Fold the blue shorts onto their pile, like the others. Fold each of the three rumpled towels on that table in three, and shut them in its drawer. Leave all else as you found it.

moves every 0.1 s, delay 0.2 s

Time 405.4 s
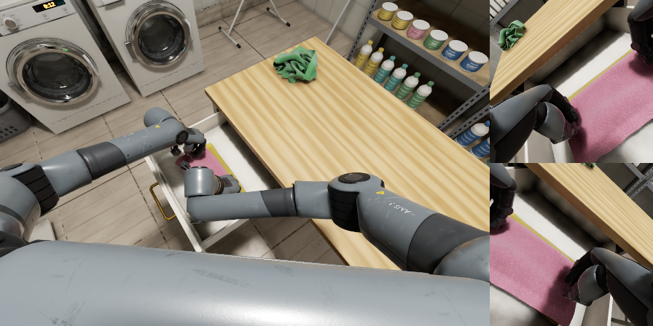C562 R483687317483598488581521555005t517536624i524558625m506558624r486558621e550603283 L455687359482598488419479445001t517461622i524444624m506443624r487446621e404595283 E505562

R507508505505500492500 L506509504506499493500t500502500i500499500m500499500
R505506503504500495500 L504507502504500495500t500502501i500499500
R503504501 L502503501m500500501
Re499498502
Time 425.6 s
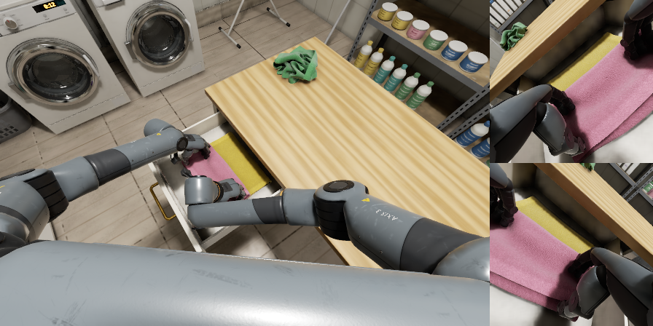C562 R484696318487599491581516556058t517509624i527584625m506584625r484584621e545605280 L455695359487599491418484445057t517490624i527417625m506417625r484416621e407597282 E505562

R507502505500500499500 L507502505500500500500i500498500
R507501505i500500501 L507502505
R507501505 L507501505m500499501
R507502505501500500500r500501500 L507502505500500500500i500498500m500498501
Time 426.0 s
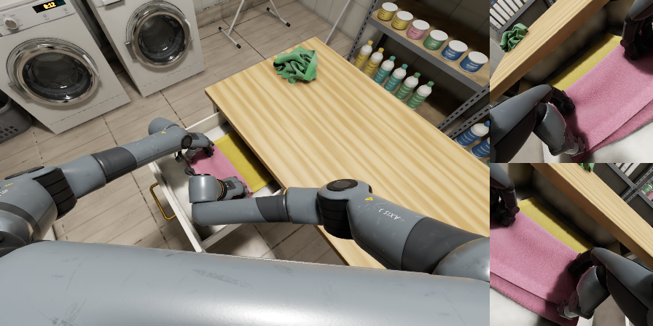C562 R487696320488599492582515556058t517509624i527584624m506584625r484584621e547605280 L458695361488599492418485445057t517490624i527417624m506417624r484416621e409598284 E505562

R507502505501500499500i500501500m500501499 L508502506500500499500r500500501
R507502505 L507502506
R507501505 L507502505501500500500
R507501505 L508502505
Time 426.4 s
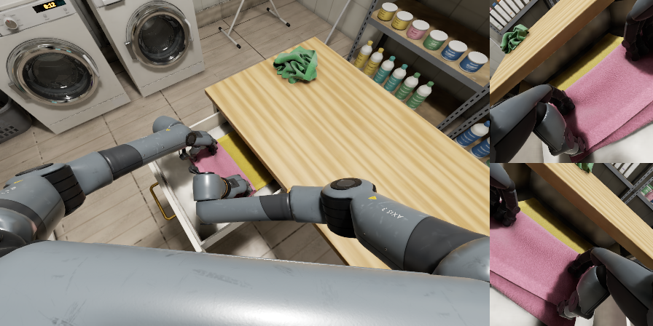C562 R489696322489599493582513556058t517509624i527583625m506584624r484584621e548605281 L462695363489599492418486444057t517490624i527416624m506416624r484416621e412599286 E505562

R508502505500500500500 L507502505500500500500
R507502505m500502501 L507502505m500498501
R506502505501500499500 L507502505500500500500r500500499
R504501504 Li500498501
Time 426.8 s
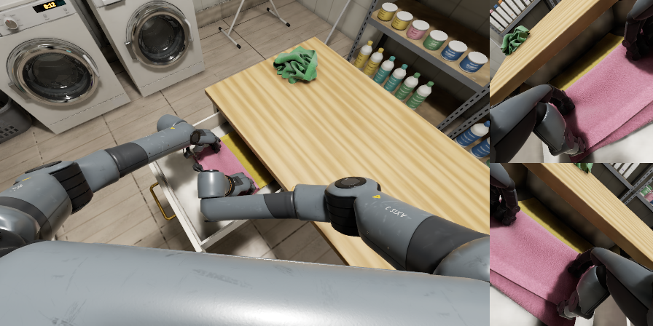C562 R493697324489599493582513556058t517509624i527583625m506584624r484584621e550605281 L465695365489599493418487444057t517490624i527416624m506416624r484416622e415599287 E505562

hold
Ri500501500 L500502501
hold
hold
Ri500501500m500501500 L501501500497500503500m500498500
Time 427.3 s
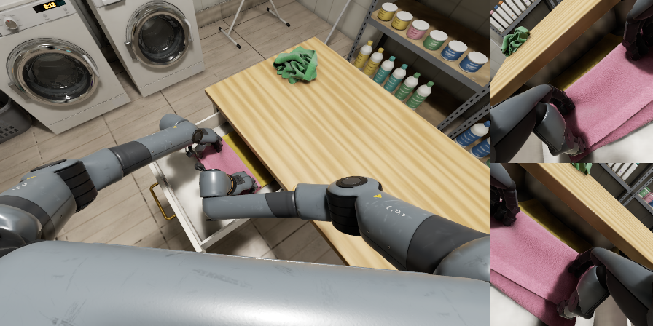C562 R494697325490599494582511556058t517509624i527584625m506584625r484584621e551604282 L466695366490599493418488444058t517490624i527416625m506416625r484416621e417600288 E505562

L501499501495500506500i500499499
L502500501495500507500
Ri500501500 L502500501495500507500
L501500501496500505500
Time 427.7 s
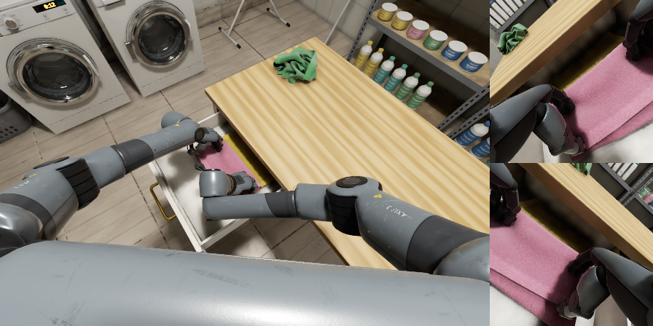C562 R494697325491599494582511556058t517509624i527584625m506584625r484584621e551604282 L467695367486599490418483445058t517490624i527416625m506416625r484416621e419599290 E505562

L502501501497500503500
Rm500501500 L503502502r500500501
Rr500500499 L504502503
L505502504
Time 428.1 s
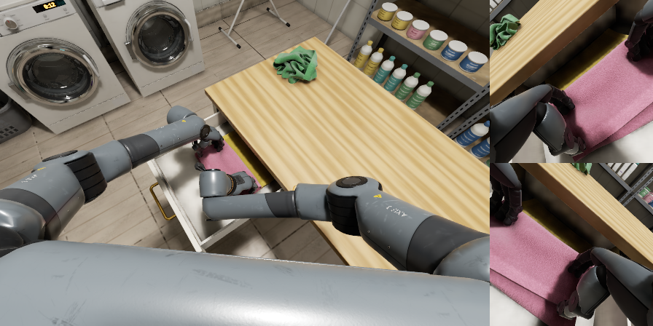C562 R494697325490599494582511556058t517509624i527584625m506584625r484584621e551604282 L467694367479597486420475446058t517490624i527416624m506416625r484416621e422598293 E505562

L507502504
hold
Rr500500501 L501502501i500498501
hold
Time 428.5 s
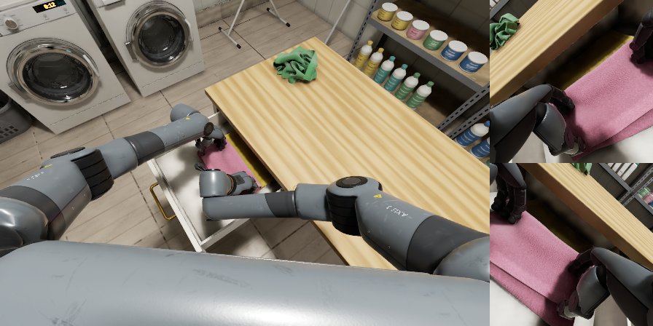C562 R494697325490599494582511556058t517509624i527584625m506584624r484584620e551604282 L469694368479597485420475446058t517490624i527416624m506416625r484416622e425598294 E505562

Rm500500501 Lr500499499
hold
R500499500499500501500 L500500500
R500495500i500499500 L499496500500499500500i500499500m500499500r500501500
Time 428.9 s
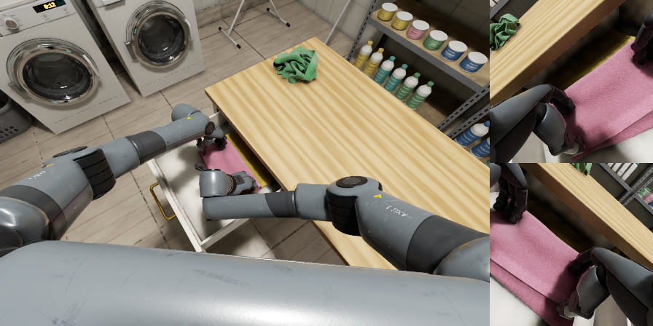C562 R494697325491599494582511556059t517509624i527584625m506584625r484584621e551604282 L470694369479597485420475446058t517490624i527416625m506416625r484416621e425598294 E505562

R500491500 L499492500501499499500
R499487501500501500500t500502500i500498500m500498499r500498500 L498489500502500498500t500498500i500500499m500502500r500502500
R497484501501501498500t500504500r501494500 L494486499504500495500m500501500r500504500
R495483500501500497500t500502500i500498500m500497499r500498500 L490484497505500493500t501492500i500503500m500503500
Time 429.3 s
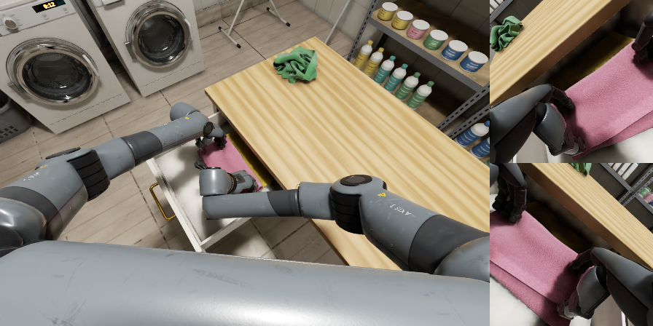C562 R494694324490599493582512556058t517509624i527584625m506584625r484584621e553604282 L470692368480597486420476445058t517490624i527416625m506415625r484417621e423598293 E505562

R493484500502500497500t500503500i500498500m500499500r500495500 L487485496505500492500t500498500i500503500m500503500r500502500
R494487501502500498500t501508500i500495500m500497500r500496500 L487488497505500493500t500495500i500504500r500504500
R495490501501500498500t500501500i500499500m500500501r500500499 L489492497504500495500t500501500i500502500m500502500r500500501
R497493501t500505500i500497500m500498500r500502500 L493495498502500496500t500501500
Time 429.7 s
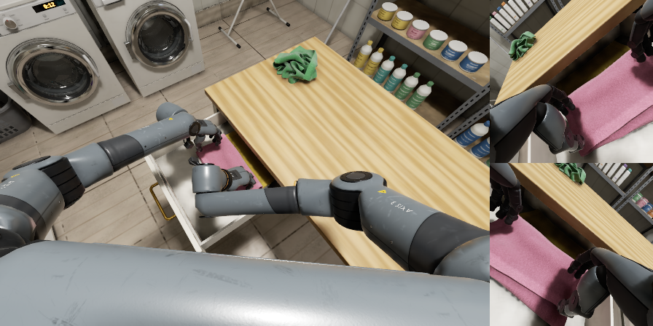C562 R492687325494600496583508556053t517513624i527581625m506582624r485579621e552603283 L466685368490599494418488444051t517486624i527418625m506418625r484420621e413597288 E505562

R498497501t500497500i500501500m500499500 L496498499r500498500
Rt500498500m500499500
Ri500501500 L500500500
hold
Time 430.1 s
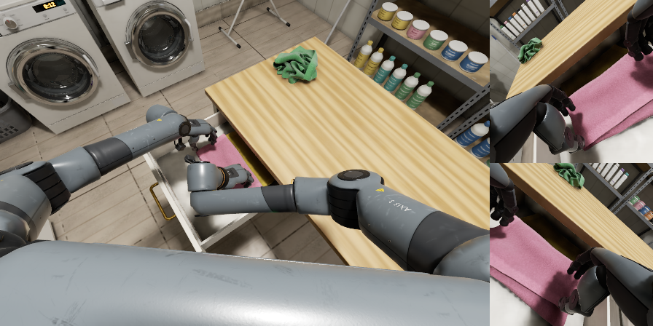C562 R491684325495600496583506556047t517516624i526579625m506580625r484580621e551602284 L463684367495600496418494444050t517486624i527420625m506420625r484420621e407596285 E505562

R501499500 L500499500
R501492499501498499500e504496505 L500493500501498500500
R500484499501495499500e509493508 L500484500501496499500
R500473499501493499500e514492510 L500474499501493499500
R502464500502491499500e517490511 L499465500502491498500
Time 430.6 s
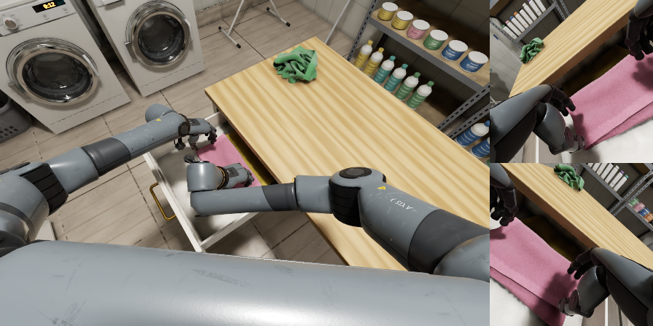C562 R491682325496600497581505558050t517514624i527580625m506580625r484580621e552602284 L463681367495600497419494442050t517486624i527420625m506420625r484419621e406596284 E505562

R503459499502489498500e519487512 L498460499502489498500
R504458499502487497500e519484513 L496459500502488498500t500501500i500499500m500499500r500499500
R505463499502488498500e518485512 L495463500502487498500
R506468499502490498500e516486509 L494468500502486498500t500503500i500497500m500498500r500498500
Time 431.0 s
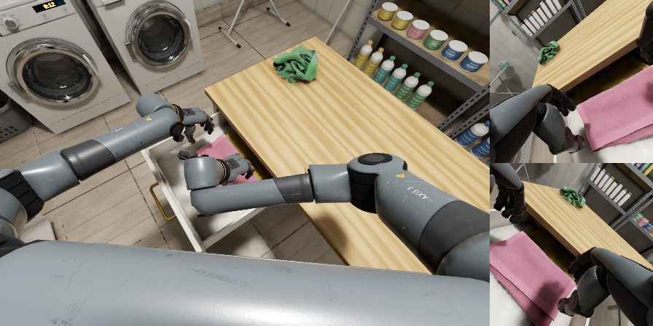C562 R492666325498600499572502569050t517514624i527580625m506580625r484580621e559597289 L462666367498600499428498430050t517486624i527420625m506420625r484419621e399593279 E505562

R508472500502492498500e516487507 L492473499502485499500m500498500r500498500
R511474501502493499500e518487506 L490474498502484499500m500498500r500498500
R515475501503493499500 L487475498502484500500t500503500i500497500m500497500r500497500
R518475502503493498500 L484475498503484500500i500498500e492498486
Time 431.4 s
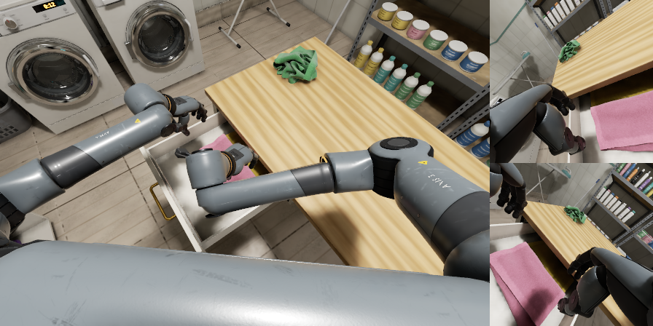C562 R495652325501600502561498579050t517514624i527580625m506580625r484580621e567591293 L459652367500600503445502416055t517489624i527417625m506418625r484418621e394592273 E505562

R521476503502493498500 L481476498503484500500t500504500i500496500m500496500r500496500
R524478503502493499500 L478478497503484500500i500498500m500498500r500498500
R527479504502494499500 L475480496502485499500t500504500i500496500m500496500r500496500
R530480505502494498500e533478497 L473480496502485499500i500498500
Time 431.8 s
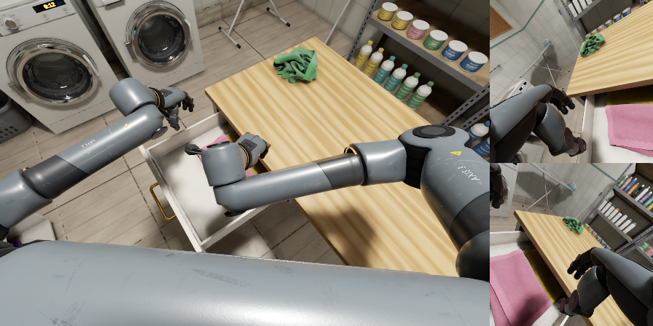C562 R503642326502600506552493585050t517514624i527580625m506580625r484580621e577584295 L451642366500600507468506406061t517492624i527414625m506414625r484414621e391592266 E505562

R533482506502493498500e535476493 L470481496503484500500t500505500i500496500m500495500r500495500
R535484506503493499500e538475488 L467483496503484500500t500503500m500497500r500497500
R538485507503493499500 L465485495502484500500t500505500i500496500m500496500r500496500
R541487507502494498500 L463487495502484500500t500503500
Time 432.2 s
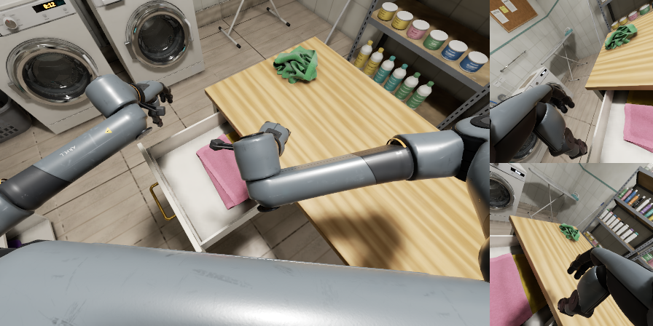C562 R517633329503599510543489590050t517514624i527580625m506580625r484580621e592575293 L438633364499599511492511401069t517496624i527411625m506410625r484410621e387591259 E505562

R544489507502494498500 L461489495503484500500t500504500i500496500m500496500r500496500
R544492508502493499500e537471468 L459492495503484500500t500503500i500497500e494495483
R542495507502494499500e532472467 L461494494502486501500t500503500i500496500m500496500r500496500
R538496507502495499500e524477469 L465496495501488501500t500503500i500497500m500497500
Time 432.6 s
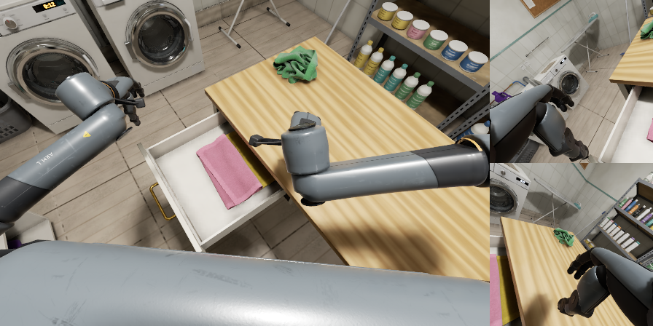C562 R535627332504599514533485593050t517514624i527580625m506580625r484580621e609564283 L421627362497599515516515402078t516500624i528407625m506406625r483406621e385589251 E505562

R529498505502496499500e517483475 L473498497501491500500
R520500504 L481500498501494500500
R511500502500499500500 L490501499501497500500
hold
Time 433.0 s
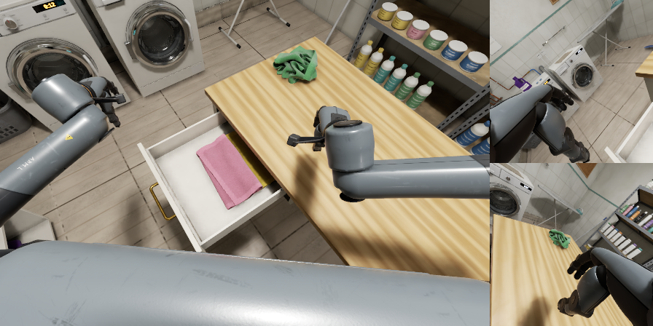C562 R550626334504598517526482595050t517514624i527580625m506580625r484580621e620554270 L407626361495599516532517407084t516504624i528403625m506403625r483403621e383587246 E505562

hold
hold
hold
B502500494
B504500484
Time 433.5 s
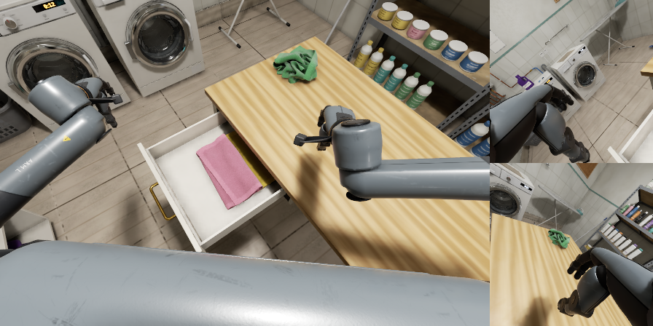C562 R552626335504598517526483595050t517514624i527580625m506580625r484580621e621552267 L406626361494598517533518407085t516504624i528403625m506403625r483403621e383587244 E505562

B507500471
R502501501 L502500501 B510500460
B513499451
L502500501 B515499442
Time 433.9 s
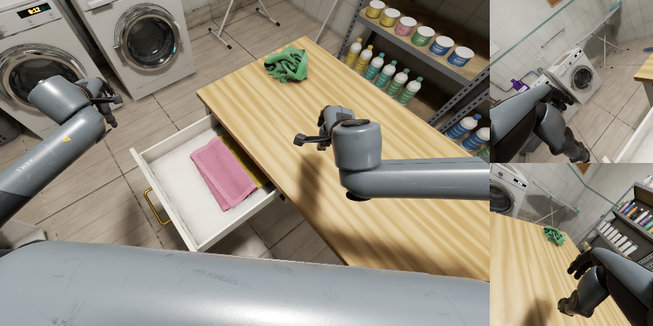C562 R552626335504598517526482595050t517514624i527580625m506580625r484580621e621552269 L406626361494598517533518407085t516504624i528403625m506403625r483403621e383587242 E505562

L502500501 B517499436
R501500500 B519499430
B520499425
R501500500 B520498422
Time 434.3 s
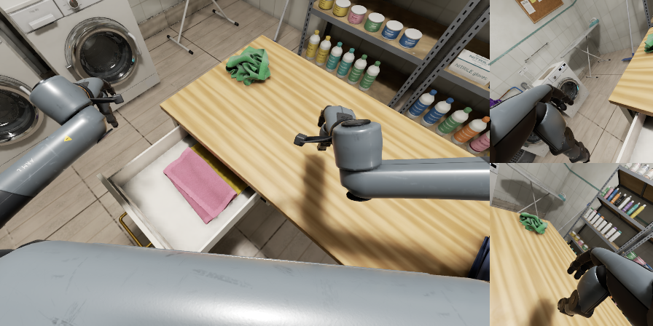C562 R552626335504598517526483595050t517514624i527580625m506580625r484580621e620552269 L407626361494598517533518407085t516504624i528403625m506403625r483403621e382588241 E505562

B520498421
L501499500 B521498422
B520498425
B519498429
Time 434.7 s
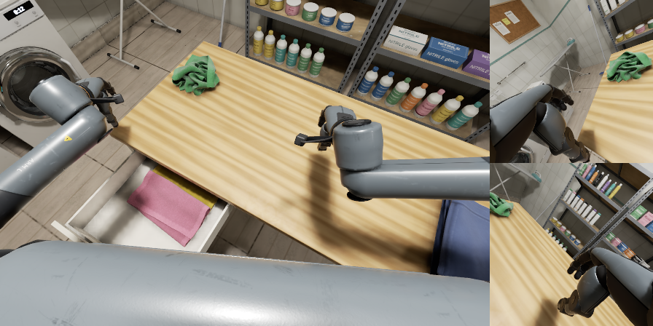C562 R552626334504598517526483595050t517514624i527580625m506580625r484580621e620552269 L406626361494598517533517407085t516504624i528403625m506403625r483403621e382588240 E505562

B517499435
B516499442
L499499498 B514499450
B511499458
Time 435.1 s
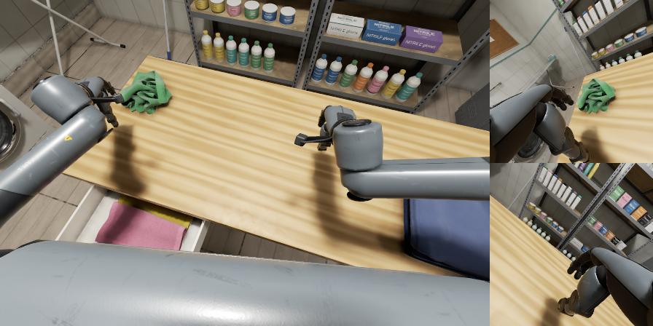C562 R552626334504598517526483595050t517514624i527580625m506580625r484580621e620552268 L406626361494598516533517407085t516504624i528403625m506403625r483403621e382588241 E505562

R499500500 B508499469
L499500499 B505499480
B502499491
R498499499 L498500498
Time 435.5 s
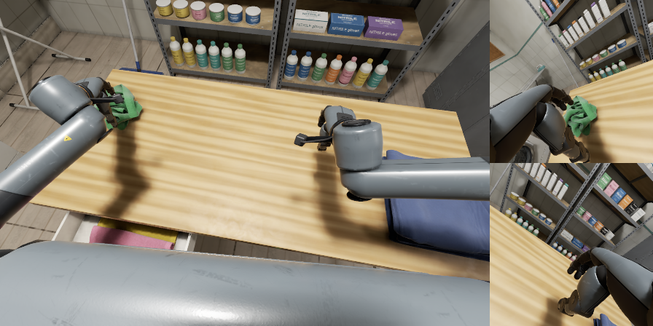C562 R552626335504599517526483595050t517514624i527580625m506580625r484580621e621552267 L406626361494598516533517407085t516504624i528403625m506403625r483403621e383587243 E505562

hold
hold
hold
L495501506 B500500500
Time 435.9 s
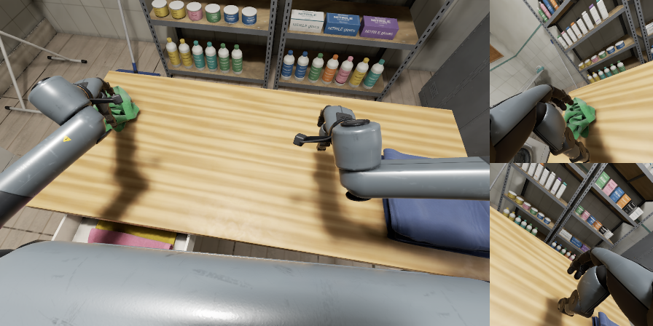C562 R552626335504598517526483595050t517514624i527580625m506580625r484580621e621552268 L406626361494598517533518407085t516504624i528403625m506403625r483403621e383587245 E505562

L488502513499501500500t501497501i500501500m500501500r500501500
L481504521498501499500t500498500i500502500
L476508526497501499500t500496501r500503500
L473513530497502499500t500489501i500506501m500503500
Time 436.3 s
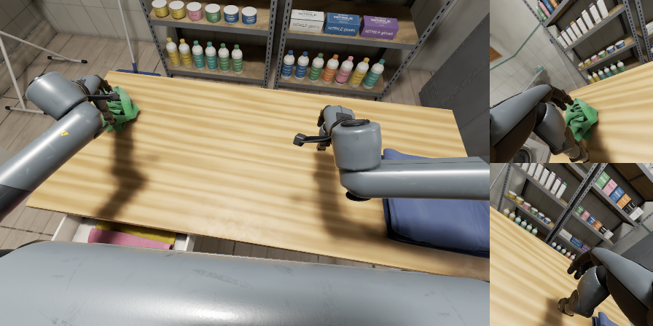C562 R551626335504598517526483595050t517514624i527580625m506580625r484580621e621552268 L402627364495599516532516407083t517503624i528403625m506403625r483403621e383587246 E505562

L472517531497502500500t500498500i500503500m500504500r500504500
L473520529497502500500t500500499
L475523527497502499500t500503499i500501499m500503500r500503500
L478525524498502499500t500500499m500502500
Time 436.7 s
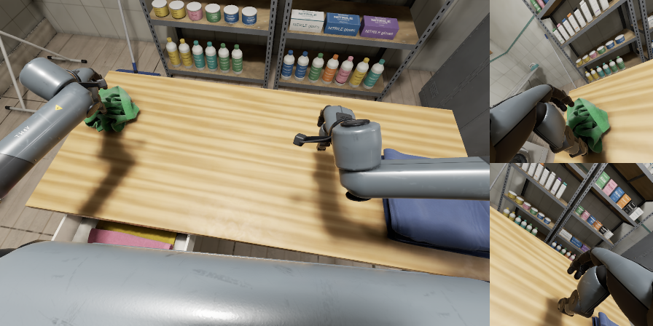C562 R551626335504598517526483595050t517514624i527580625m506580625r484580621e621552267 L391633377496599510530511405073t517496625i528408625m506406625r483407621e384586257 E505562

L482527521498502499500t500498500i500502500m500502500r500502500
L486530516t500500499
L490530513t500498500i500503500
L494525508t500494500i500504500m500502500
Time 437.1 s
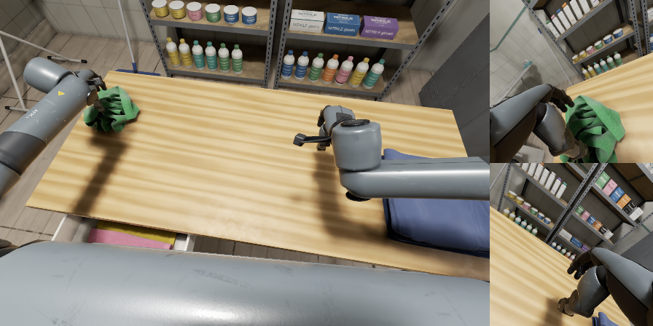C562 R552626335504598517526483595050t517514624i527580625m506580625r484580621e621552267 L382644388499600506527506404072t517497624i528409625m506409625r483409621e389587269 E505562

L497517505t500499500i500499500m500501500
L498509502i500498500
L499503500i500498500
hold
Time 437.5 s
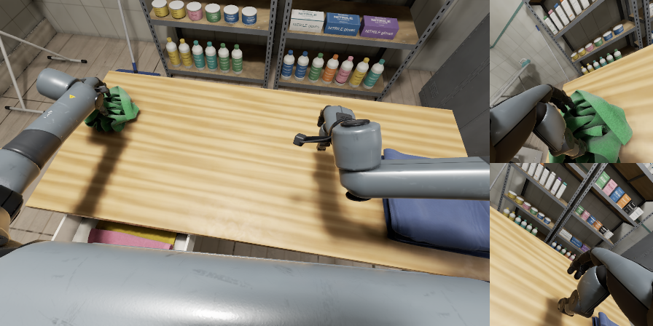C562 R551626335504598517526483595050t517514624i527580625m506580625r484580621e621552267 L380654391499600506527506404067t517494624i527411625m506410625r484410621e394590275 E505562

hold
hold
L500502500
L500504500
L500505500
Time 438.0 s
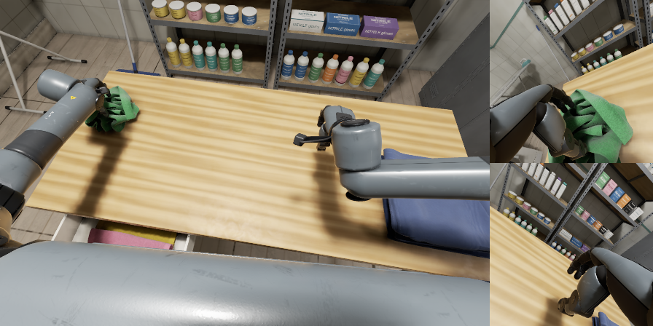C562 R551626335504598517526483595050t517514624i527580625m506580625r484580621e621552267 L380654391498600507527507404069t517496623i527410625m506410625r484410621e394590276 E505562

L500505500
L500506499
L500506499
L500506500
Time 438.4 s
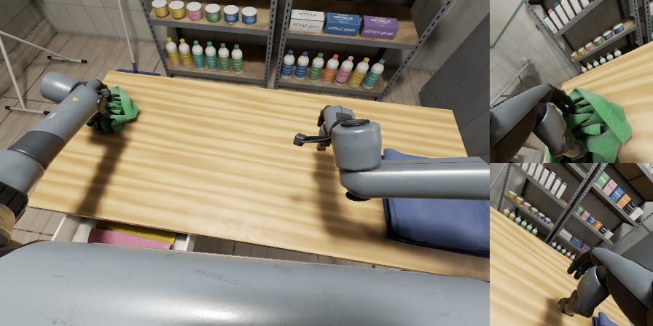C562 R551626335504598517526483595050t517514624i527580625m506580625r484580621e621552267 L380656391498600507527507404069t517496623i527410625m506410625r484410621e395591276 E505562

L500505500
L500506500
L500506500
L500505500500500501500
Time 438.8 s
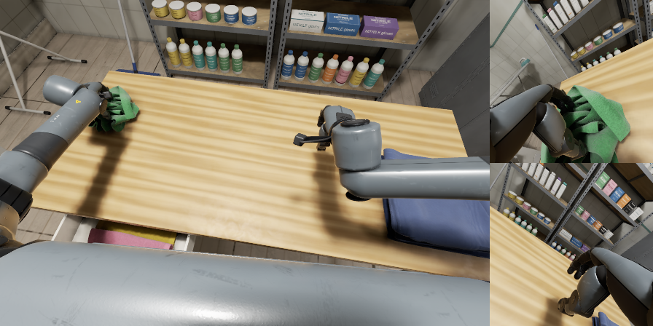C562 R551626335504598517526483595050t517514624i527580625m506580625r484580621e621552267 L380659391498600507527507404069t517496623i527410625m506410625r484410621e396592276 E505562

L500505500
L501506500
L500506500
L500506500
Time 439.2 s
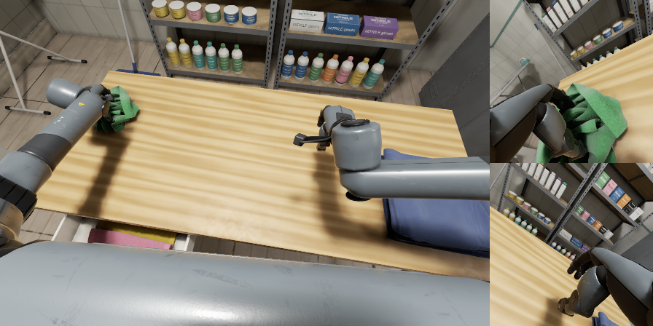C562 R551626335504598517526483595050t517514624i527580625m506580625r484580621e621552267 L380661391498600506527507404070t517496623i527410625m506410625r484410621e397593277 E505562

L500507500
L500500500t501500500
hold
hold
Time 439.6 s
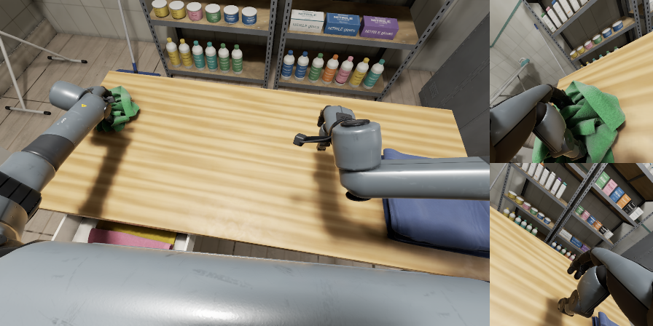C562 R551626335504598517526483595050t517514624i527580625m506580625r484580621e621552268 L380663391498600507527507404070t516497623i527410625m506410625r484410621e398593278 E505562

hold
hold
Lt501500501
hold
L503501498
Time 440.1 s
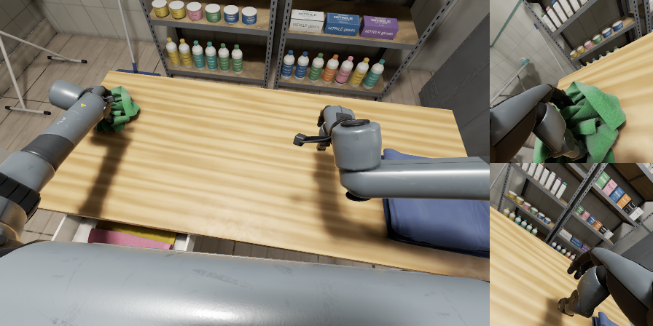C562 R551626335504598517526483595050t517514624i527580625m506580625r484580621e621552268 L380662391498600506527507404070t517497623i527410625m506410625r484410621e398593278 E505562

L507501496
L513502494t500499500i500502500m500501500r500505500
L518502493t500495500i500504500m500502500r501506500
L522502492t500493500i500505500m500503500
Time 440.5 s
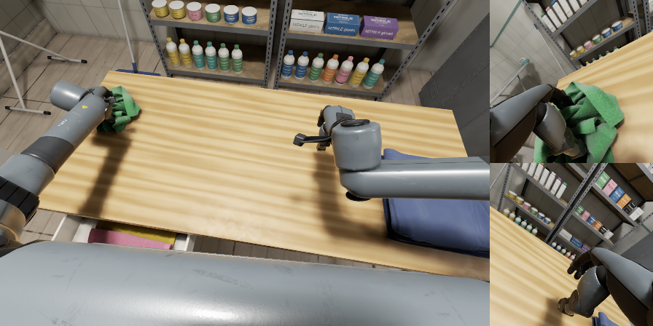C562 R551626335504598517526483595050t517514624i527580625m506580625r484580621e621552267 L382662390497600506527507404069t517496624i527410625m506410625r484410621e398594276 E505562

L524502491r500504500
L525501491i500503500m500503500r500504500
L526501491500501499500m500503500r500505500
L526501491t501501500i500502500m500503500
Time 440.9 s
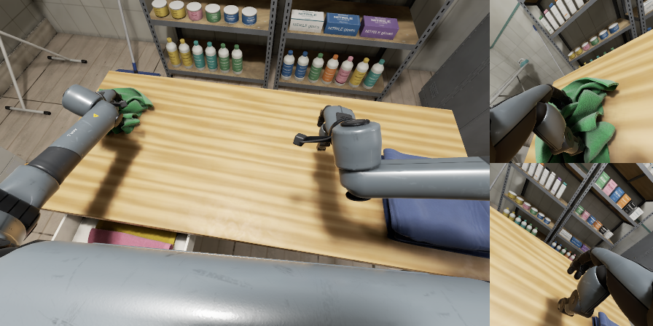C562 R551626335504598517526483595050t517514624i527580625m506580625r484580621e621552268 L391663386497600507527507404059t516489624i527415625m506413625r484416621e398597272 E505562

L525501491r500504500
L525501491500501500500m500502500
L526501491i500501500r500503500
L525501491e502505493
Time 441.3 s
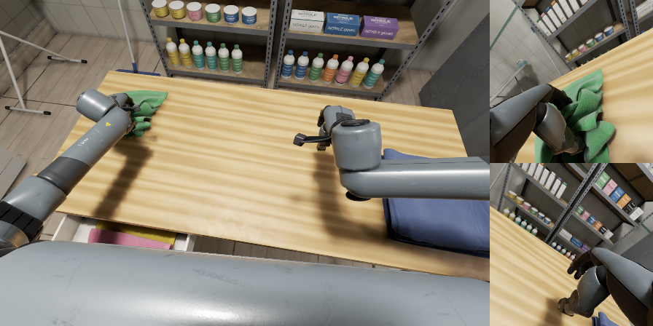C562 R551626335504598517526483595050t517514624i527580625m506580625r484580621e621552268 L402663383498600507526507404057t517489624i527417625m506416625r484420621e399600267 E505562

L525500492m500501500
L525501492500501500500
L525501491
L525501491m500501500
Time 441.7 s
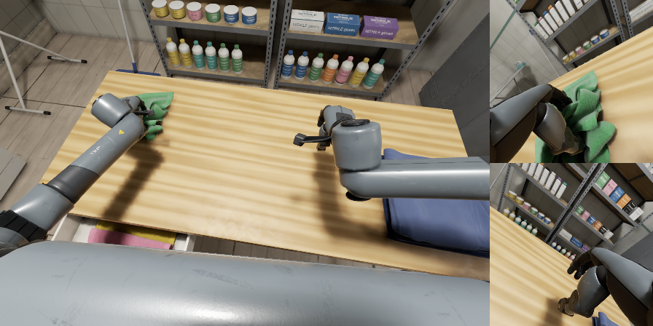C562 R551626335504598517526483595050t517514624i527580625m506580625r484580621e621552268 L413663379498600507526507404056t517489624i527417625m506417625r485422621e400602264 E505562

L525501492
L525501492500501500500i500501500
L525501492r500501500
L526500492
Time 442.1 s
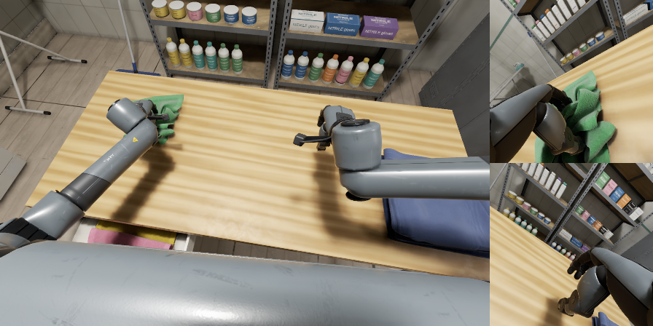C562 R551626335504598517526483595050t517514624i527580625m506580625r484580621e621552268 L423663375498600507525507403056t517489624i527417625m506417625r485422621e403606262 E505562

L525501492500501500500e505504498
L525501492
L524500493
L526501492
